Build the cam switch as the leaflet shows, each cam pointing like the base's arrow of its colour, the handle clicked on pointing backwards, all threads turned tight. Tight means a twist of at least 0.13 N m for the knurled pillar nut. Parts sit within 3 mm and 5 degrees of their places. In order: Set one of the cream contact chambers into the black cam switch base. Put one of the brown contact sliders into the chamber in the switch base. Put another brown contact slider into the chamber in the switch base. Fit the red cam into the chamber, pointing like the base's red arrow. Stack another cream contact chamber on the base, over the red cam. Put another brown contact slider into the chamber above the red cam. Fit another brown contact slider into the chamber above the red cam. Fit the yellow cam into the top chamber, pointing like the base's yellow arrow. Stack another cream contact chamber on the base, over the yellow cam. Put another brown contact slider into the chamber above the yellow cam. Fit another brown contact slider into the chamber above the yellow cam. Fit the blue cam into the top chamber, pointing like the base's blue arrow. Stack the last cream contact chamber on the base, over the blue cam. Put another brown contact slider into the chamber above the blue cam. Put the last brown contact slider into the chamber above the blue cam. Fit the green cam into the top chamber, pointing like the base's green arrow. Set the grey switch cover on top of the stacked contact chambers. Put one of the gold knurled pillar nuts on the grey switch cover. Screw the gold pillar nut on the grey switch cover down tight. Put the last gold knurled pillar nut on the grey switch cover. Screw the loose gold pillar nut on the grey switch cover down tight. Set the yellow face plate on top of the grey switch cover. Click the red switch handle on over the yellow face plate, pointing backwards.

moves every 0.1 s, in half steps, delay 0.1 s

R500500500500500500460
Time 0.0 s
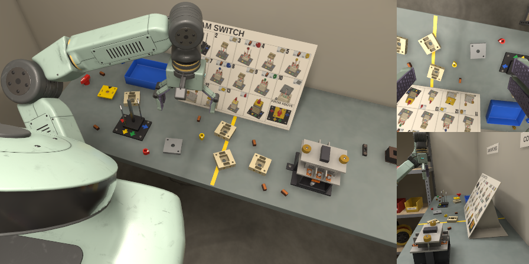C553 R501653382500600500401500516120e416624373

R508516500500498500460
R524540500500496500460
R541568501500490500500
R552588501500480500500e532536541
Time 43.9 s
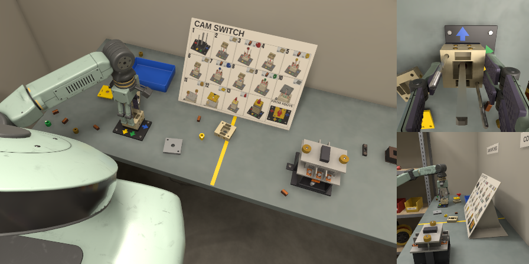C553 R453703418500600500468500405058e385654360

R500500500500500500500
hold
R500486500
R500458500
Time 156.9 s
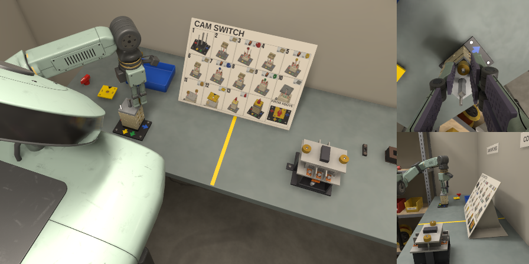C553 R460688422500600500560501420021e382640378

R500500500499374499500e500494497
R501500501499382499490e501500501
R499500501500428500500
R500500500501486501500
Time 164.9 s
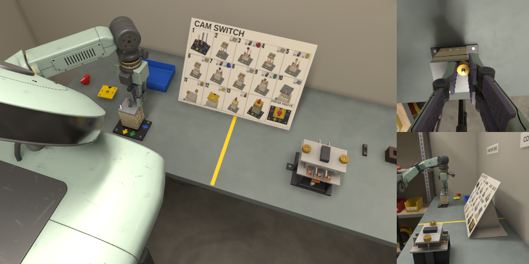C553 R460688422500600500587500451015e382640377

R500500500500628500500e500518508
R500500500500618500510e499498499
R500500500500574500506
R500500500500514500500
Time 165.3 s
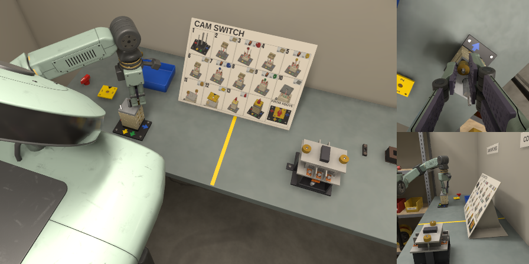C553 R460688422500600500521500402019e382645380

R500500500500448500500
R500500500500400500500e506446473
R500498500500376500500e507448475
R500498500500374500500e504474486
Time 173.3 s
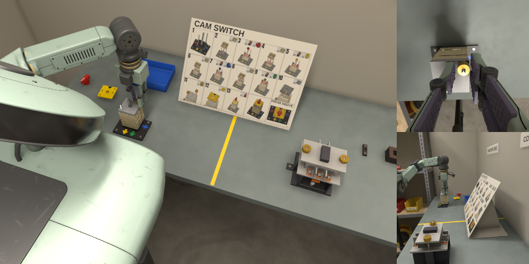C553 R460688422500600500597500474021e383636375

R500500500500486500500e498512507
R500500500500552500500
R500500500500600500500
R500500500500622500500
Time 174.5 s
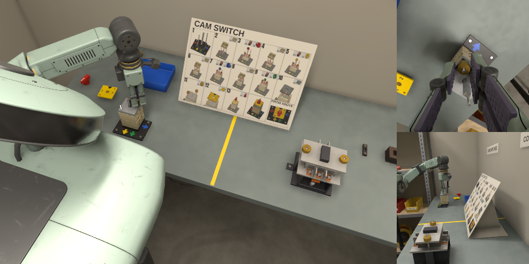C553 R460688422500600500540500408021e382643379

R500500500500372500500e504466483
R500500500500374500500e499498499
R500500500500384500490e500500500
R500500500500426500500
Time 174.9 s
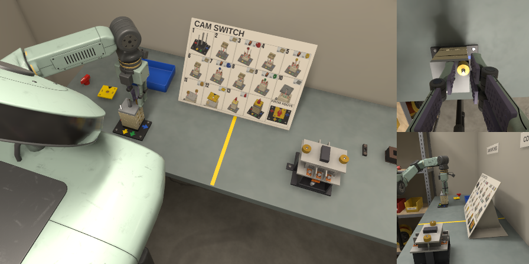C553 R460688422500600500596500473021e383637376

R500500500500484500500
R500500500500552500500
R500500500500600500500
R500500500500624500500
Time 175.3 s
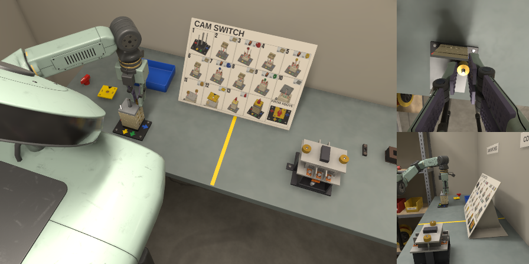C553 R460688422500600500596500471015e383638376

R500500500500628500500e495536515
R500500500499624499500e498518507
R500500500499618499510e500496497
R500500500500572500506
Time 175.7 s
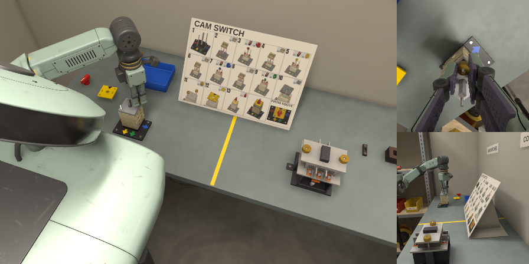C553 R460688422500600500538500407015e382645380

R499500499500514500500
R499500499500448500500
R500500500500400500500
R500500500500378500500e505454479
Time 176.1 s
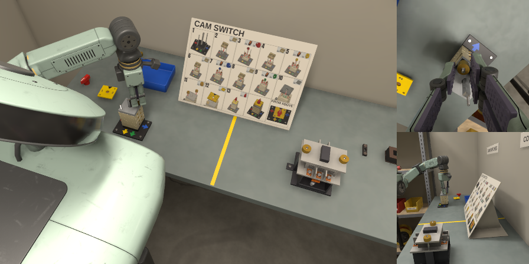C553 R459688422500600500540500409021e382643378

R500500500500372500500e504470486
R500500500500374500500e502490496
R500500500500380500500e502490496
R500498500500422500500
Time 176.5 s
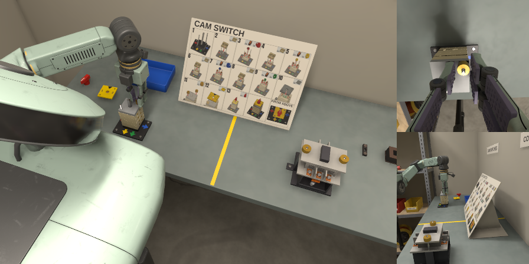C553 R460688422500600500597500474021e383636375

R500500500500470500500
hold
hold
R500500500500506500486
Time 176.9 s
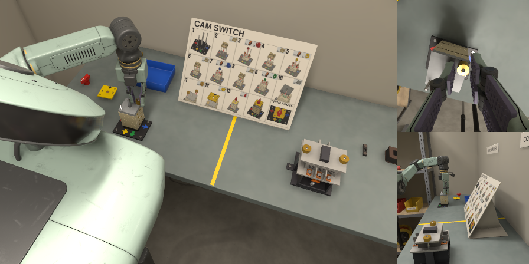C553 R460688422500600500600500498021e383634375

R500500500500520500500
R500500500500558500500
R500500500500598500500
R500500500500624500500
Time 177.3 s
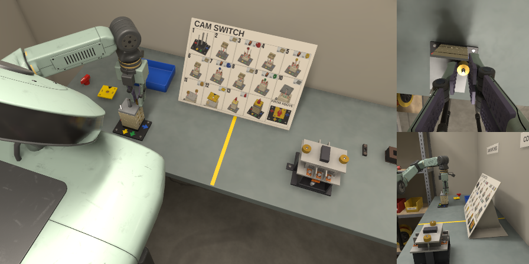C553 R460688422500600500596500471015e383637376

R500500500500628500500e498540518
R500500500500626500500e498524510
R500500500500616500510e499500499
R500500500500570500506e500482492
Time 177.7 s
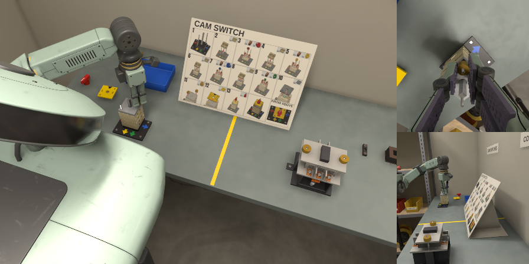C553 R460688422500600500538500407015e382645380

R497500500500514500500
R499500499500448500500
R500500500499402499500
R500498500500376500500e505466485
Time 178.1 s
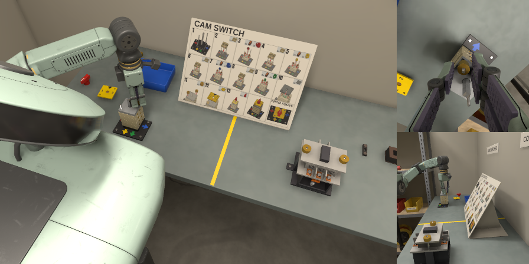C553 R459688422500600500541500409025e382641378

R500498500500374500500e503478489
R501500501500374500500e501496499
R500500500500382500487e500500500
R500500500500430500500
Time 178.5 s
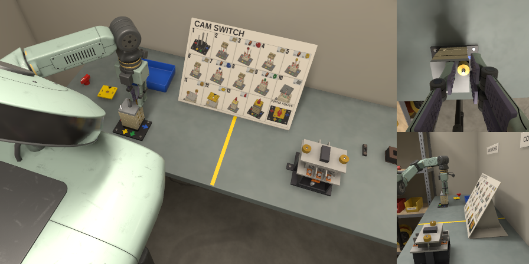C553 R460688422500600500597500474020e383636375

R500500500500488500500e497510506
R500500500500552500500
R500500500500598500500
R500500500500622500500
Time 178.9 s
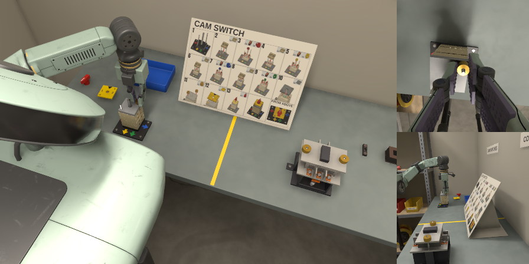C553 R460688422500600500596500471015e382639377

R500500500500628500500e498528513
R500500500500628500500e500502500
R500500500500618500510e499496496
R499500501500570500506
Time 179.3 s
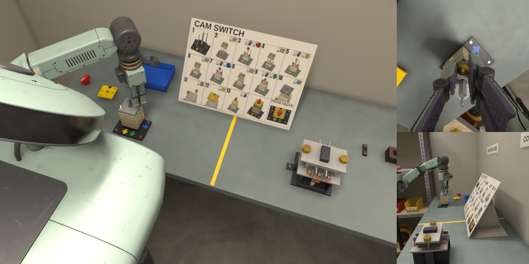C553 R460688422500600500537500407015e382645380

R499500501500514500500
R500500500500448500500
R501500499500400500500
R499500499500376500500
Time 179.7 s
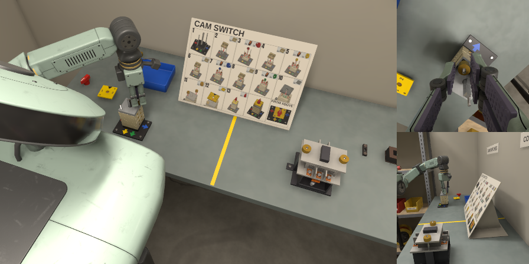C553 R460688422500600500541500409021e382643379

R500500500500374500500e502470485
R500500500500374500500e500490494
R500500500500382500487e499498499
R500500500500430500500
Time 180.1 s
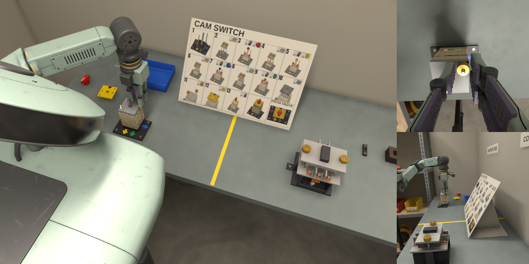C553 R460688422500600500597500474021e383636376

R500500500500488500500
R500500500500552500500
R500500500500598500500
R500500500500622500500
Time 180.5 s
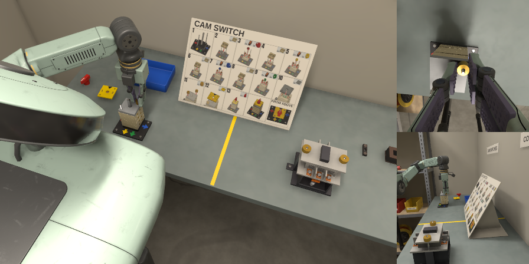C553 R460688422500600500595500470015e383638376

R500500500500626500500e496532514
R500500500499628499500e498518507
R500500500500618500510e499500499
R497500500500570500506
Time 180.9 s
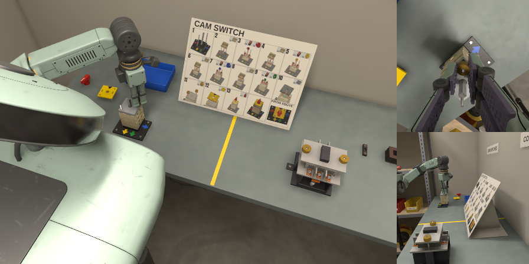C553 R460688422500600500537500407015e382645380

R497500500500512500500e502486493
R500500500499448499500
R500500500500402500500
R500498500500380500500e505460482
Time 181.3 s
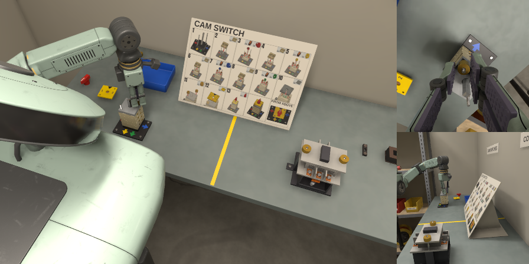C553 R460688422500600500541500409021e382642378

R500500500500374500500e503474489
R500500500500372500500e500494497
R500500500500380500500e502492496
R500500500500422500500
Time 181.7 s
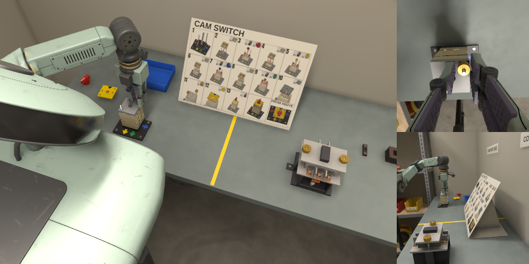C553 R459688422500600500597500474021e383636376

R500500500
hold
hold
R500500500500506500486
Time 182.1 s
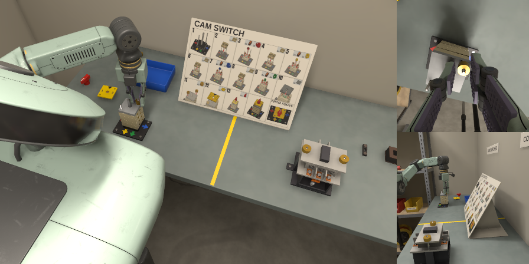C553 R459688422500600500600500497021e383635375

R500500500500518500500
R500500500500558500500
R500500500500600500500
R500500500500622500500
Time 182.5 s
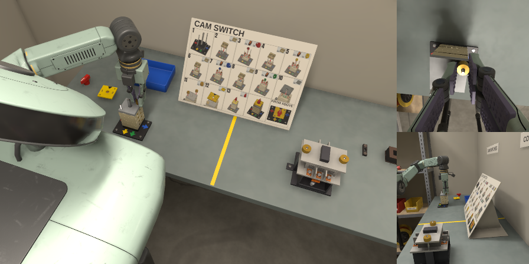C553 R460688422500600500595500470015e383637376

R500500500500620500500e495542518
R500500500500596500500e498512504
R500500500500566500500
R500500500500486500500e499504501
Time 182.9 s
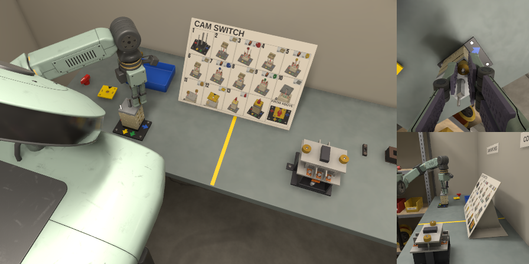C553 R460688422500600500551500414014e382645380

hold
hold
hold
hold
R500500500500500500510
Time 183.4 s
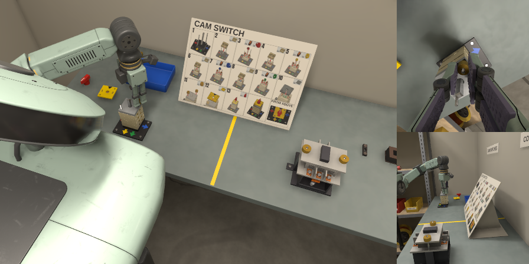C553 R460688422500600500560500420014e382645380

R500494500500500500507
R500470500
R501442501500500500508
R502416514500504500500
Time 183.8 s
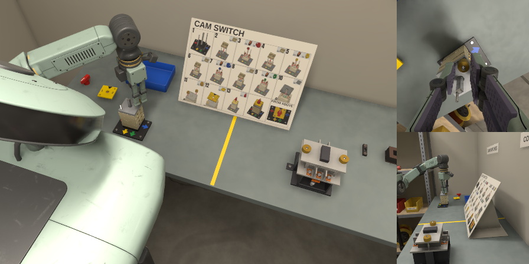C553 R460684422500600500559500420021e382644380

R505412533499512501500
R509444570497526503500
R512490600497540506500
R507522621497552506500e558496558
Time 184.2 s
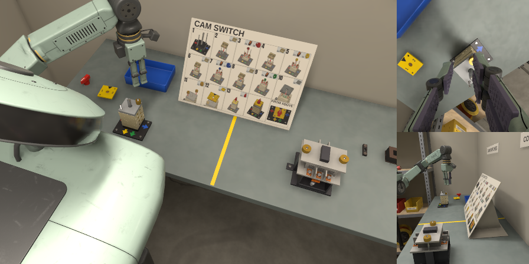C553 R461671431499600499549500413028e388638384

R499536622498558507500e554500551
R488540621501562507500
R484542620501562507500
R480544621502562509500
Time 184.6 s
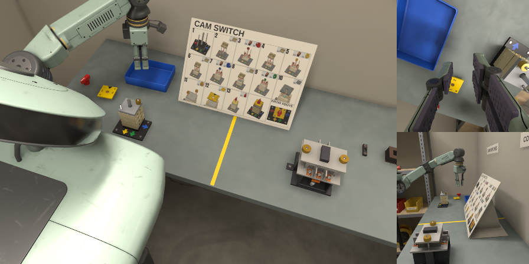C553 R460677456494600498511499401028e399639396

R480542621504562507500
R477542621504562507500
R474542620504562507500
R474544620507562507500
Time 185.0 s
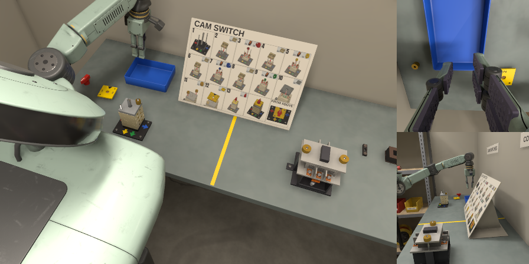C553 R456685480490599502468499405028e411645406

R474542615507560507500
R478546604507552507500
R481552590507542505500
R485558567506530503500
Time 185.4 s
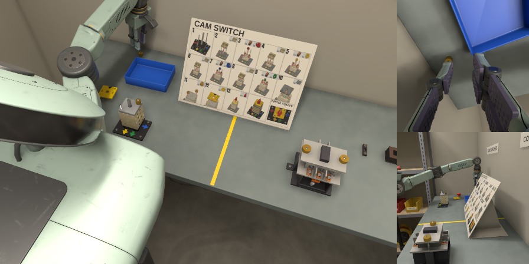C553 R451694502488599509435499424028e425650413

R487562552506522503500
R493562531
R496558517503506503500
R498536507501502501500
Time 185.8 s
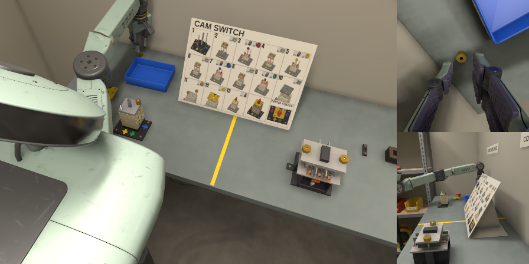C553 R449705511489599512426500433028e433656417

R500514503
hold
hold
R501512501
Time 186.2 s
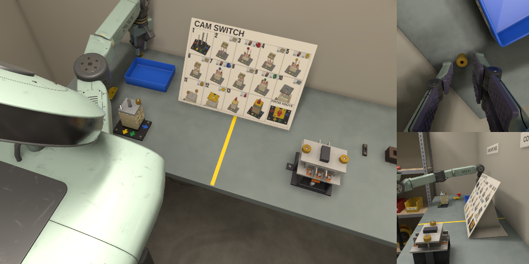C553 R449709511488599513425500433028e432659417

R501522501500502500500
R503526500
R500522500
R500514500
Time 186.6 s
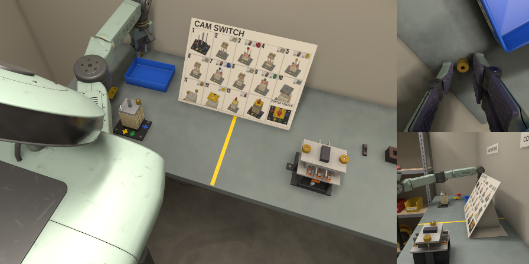C553 R450713512488599513425500434028e432660417

R499508501500500500484
hold
hold
hold
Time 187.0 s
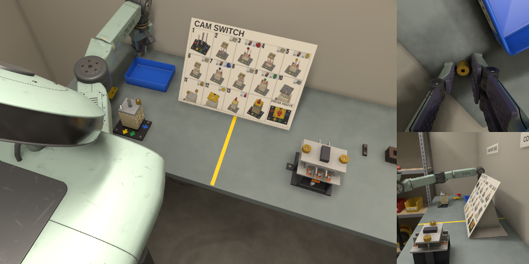C553 R449714512488599513425500434020e432661417

hold
hold
R501496499
R500472497500498500500
R500446494
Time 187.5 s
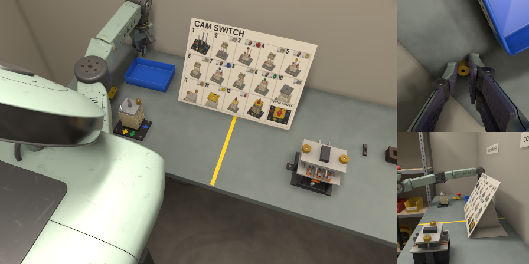C553 R450714512488599513425500434015e432661417

R499430484500496500500
R500430467500492500500
R497434446500486500500
R498438423500478500500
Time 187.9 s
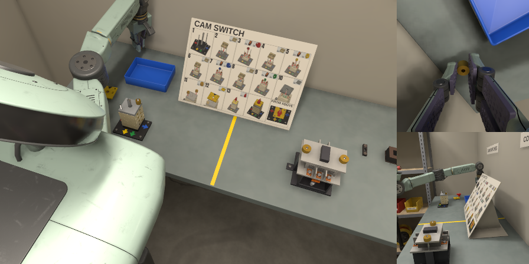C553 R450702508488598513427500432015e429655416

R498450399499470499500
R498456381499464499500
R495462369497460500500
R496464367496460498500
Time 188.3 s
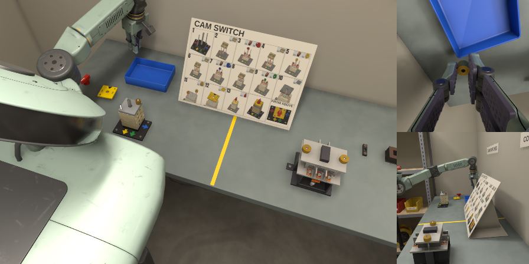C553 R449691489486598512442501419015e411647407

R497464365496458498500e435478446
R497464368496458498500
R497462368497458500500
R497462368497460500500
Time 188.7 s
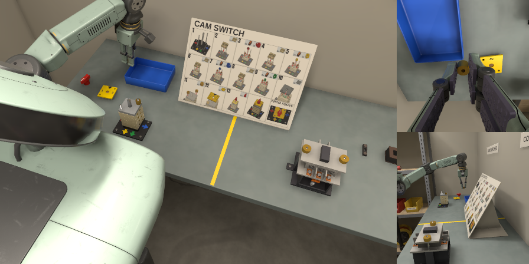C553 R448683462483598507467501406015e397642395

R497464368496460498500
R498466370496460498500
R497474368497466500500
R498486372497472500500
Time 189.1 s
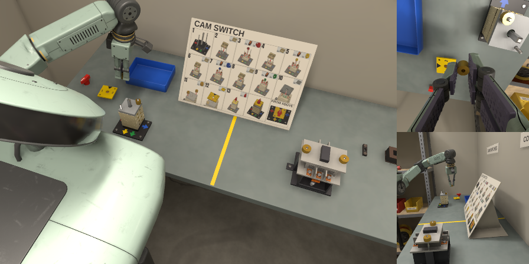C553 R448676436483598502494501400015e388636382

R499514406496482498500
R498536448
R501534477
hold
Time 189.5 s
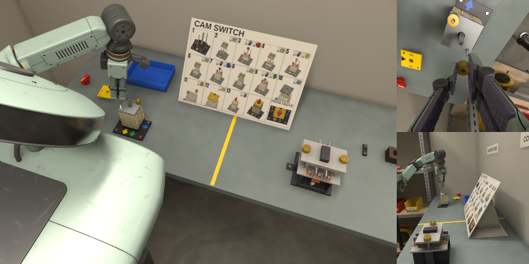C553 R447677416482598499508500400015e381634372

hold
hold
R500506500
R500512500
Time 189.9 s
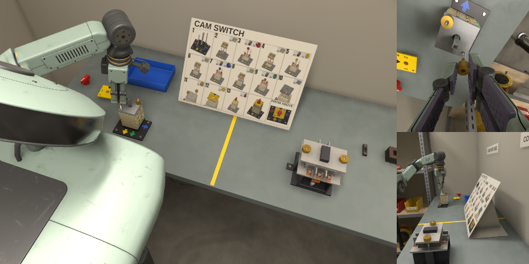C553 R447679415483598498508499400015e381635372

R499516501
R499516501
R500516500
R501518499
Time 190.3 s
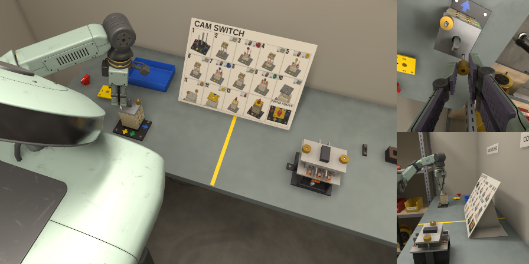C553 R447682416483598498508499400015e380637372

R500520500
R500524500
R500520500
R500512500
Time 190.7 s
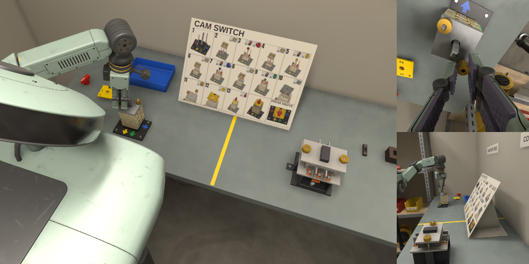C553 R447686415483598498508499400015e380638372

R500506500
hold
hold
R500500500500494500510
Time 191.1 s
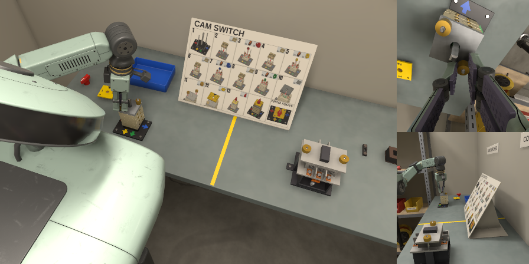C553 R447688415483598498508499400015e380639373

R500500500501484499506
R497500500503456492500
R496500498507426483500
R494500500510410478500
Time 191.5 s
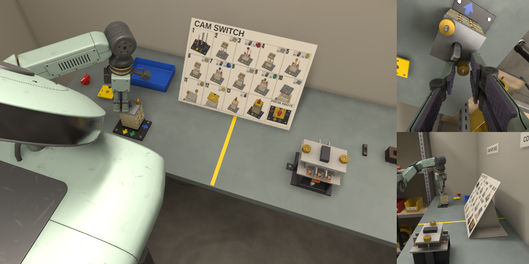C553 R447688415485599497521500402021e379638371

R497500500512416478490
R499498501509450486500
R500496500503498494500
R500496500500554500500
